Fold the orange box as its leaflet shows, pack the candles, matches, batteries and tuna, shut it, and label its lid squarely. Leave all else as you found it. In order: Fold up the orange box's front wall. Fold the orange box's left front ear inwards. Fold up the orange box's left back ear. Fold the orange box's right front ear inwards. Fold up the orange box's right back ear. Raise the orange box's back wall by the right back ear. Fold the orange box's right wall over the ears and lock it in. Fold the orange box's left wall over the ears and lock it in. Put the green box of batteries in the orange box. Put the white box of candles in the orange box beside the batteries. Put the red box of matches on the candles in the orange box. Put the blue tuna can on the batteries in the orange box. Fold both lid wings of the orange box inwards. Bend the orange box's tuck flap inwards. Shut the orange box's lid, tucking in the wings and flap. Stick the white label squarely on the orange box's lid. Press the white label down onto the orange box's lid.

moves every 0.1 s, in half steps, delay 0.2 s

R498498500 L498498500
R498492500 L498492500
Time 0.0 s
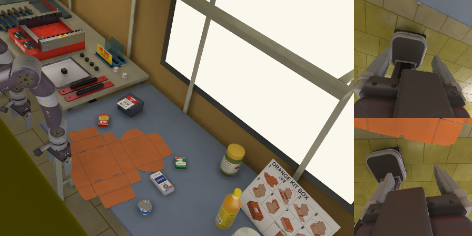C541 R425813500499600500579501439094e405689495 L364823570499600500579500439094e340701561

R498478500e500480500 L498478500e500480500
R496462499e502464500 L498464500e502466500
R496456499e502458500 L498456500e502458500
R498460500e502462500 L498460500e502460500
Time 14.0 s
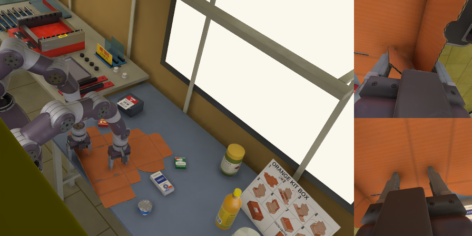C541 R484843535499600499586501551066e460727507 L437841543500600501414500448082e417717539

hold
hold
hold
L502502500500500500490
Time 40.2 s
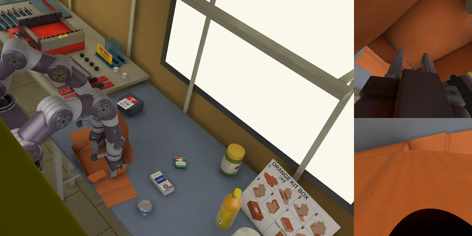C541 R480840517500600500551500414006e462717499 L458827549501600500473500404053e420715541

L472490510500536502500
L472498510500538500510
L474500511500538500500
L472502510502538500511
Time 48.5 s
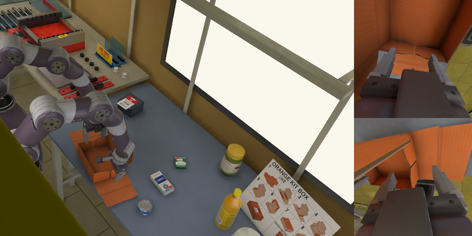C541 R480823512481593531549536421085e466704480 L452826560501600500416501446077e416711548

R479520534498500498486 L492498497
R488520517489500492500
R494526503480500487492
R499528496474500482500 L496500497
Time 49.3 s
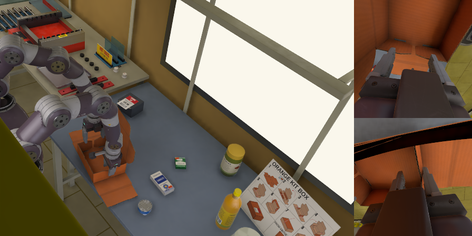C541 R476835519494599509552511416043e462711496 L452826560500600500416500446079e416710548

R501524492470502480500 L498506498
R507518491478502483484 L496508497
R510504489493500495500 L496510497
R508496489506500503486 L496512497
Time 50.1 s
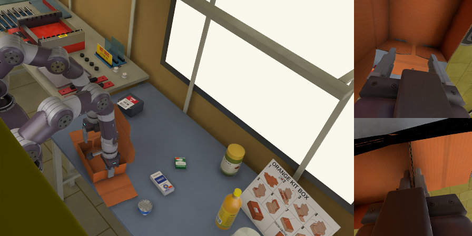C541 R477840517504600493553492415008e460716505 L452826560501600500416501446077e416710548

hold
R502498500
hold
hold
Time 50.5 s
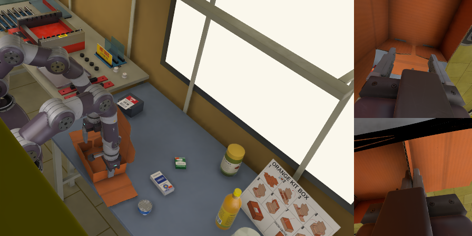C541 R477839516501600498553498415006e463715503 L452826560501600500416501445078e416710548

R500498500500500500524
hold
hold
hold
R498474500
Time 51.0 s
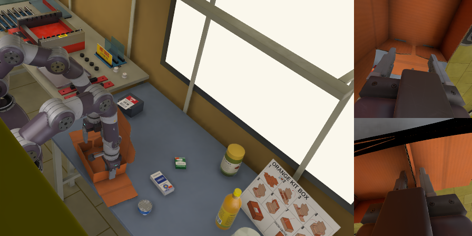C541 R478839516501600498553498415030e463714503 L452826560501600500416501445077e416710548

R498430500
R508416485500500500494
R524440459
R541478435500500502487
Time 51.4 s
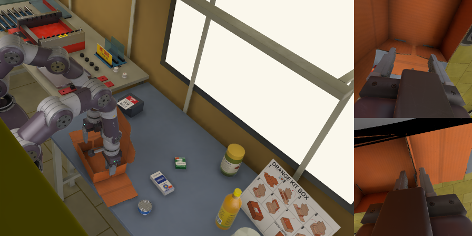C541 R478830516502600499553498415030e461708502 L452826560501600500416501445077e416710548

R551510420
R556528413500500500493
R556534411500500500500
R552538412500500500492
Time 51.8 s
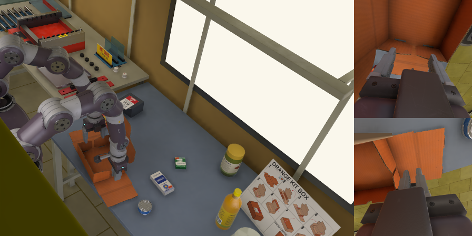C541 R487827501500600499553499415008e467702491 L452826560501600500416501446077e416710548

R552542416500500500500
R539548437
R520554468
R505546491
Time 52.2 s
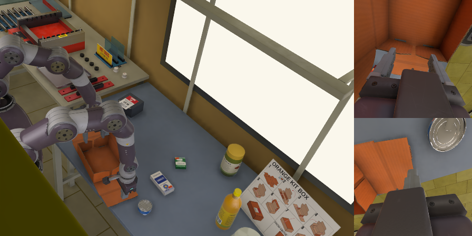C541 R498836483499600500553501415000e478710477 L452826560501600501416501446077e416710548

R500530498500500498500
R500514500
hold
R500508500
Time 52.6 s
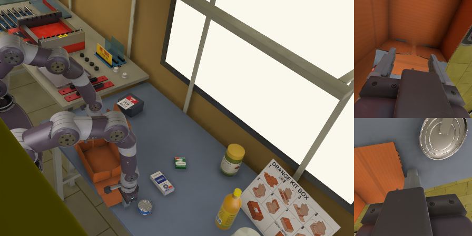C541 R500844480500600500553501415000e482719474 L452826560501600501416501446077e416710548

hold
hold
R492506513
R487502524
R487498522
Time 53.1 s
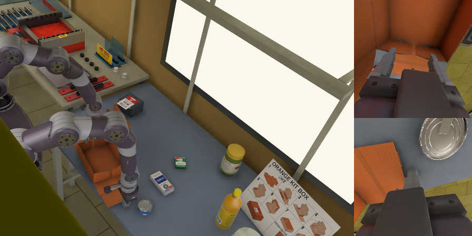C541 R500844480500600500553500415000e482719474 L452826560501600500416501446077e416710548

R492492513
R495482509
R492472511
R490462513
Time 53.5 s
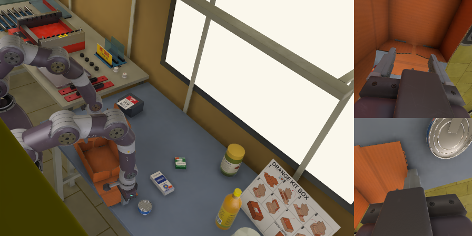C541 R498843483500600500553500415000e480718477 L452826560501600501416501446077e416710548

R488454517
R483446522
R480440530
R475438537502500502500
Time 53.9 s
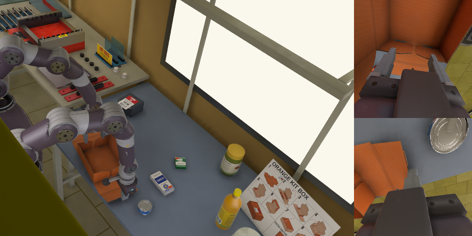C541 R497835485500600500553500415000e478711478 L452826560501600501416501446077e416710548

R470440544505500505500
R465446552509500507500
R465454554515498510528
R467470548520498513500
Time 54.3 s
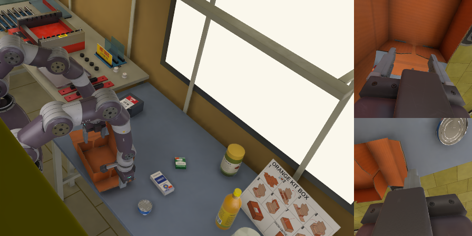C541 R493823492499600501553502415000e472699481 L452826560501600500416501446077e416710548

R470486540522500515540
R475500539524500515531
R477512537524500515540
R477526539522500513528
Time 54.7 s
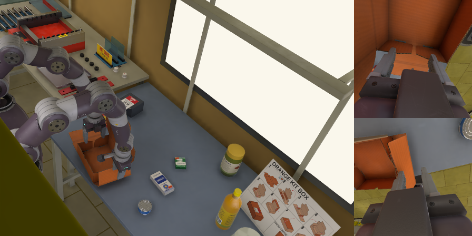C541 R486816502491599514552517416039e468694482 L452826560501600500416501446077e416710548

R474536543520500513507 L494512499
R470538546513498508500
R467536548504498503469
R470530540 L494506499
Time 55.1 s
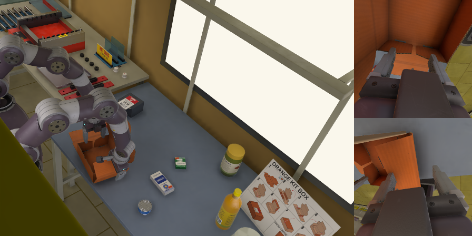C541 R481821511481593530549536421086e470702482 L452826560501600500416501446077e416710548

R478522531496500497471 L494502499
R488522517487500492500 L494502499
R493528505480500487492
R499530496472500482500
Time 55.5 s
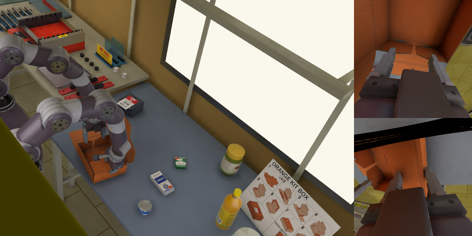C541 R476828520480593531549537421054e468708489 L452826560501600500416501446078e416710548

R501532492468500480496
R501528494472500482500
R501520496478500485500
R501518496480500485500
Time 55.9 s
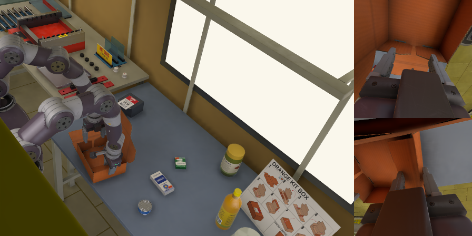C541 R475834520491599512552515416043e465710499 L452826560500600500416501446078e416710548

R501520494478500483500 L496506497
R505522491472500480484 L496508497
R507518491480500487500 L496510497
R507512491495500495490 L498514500
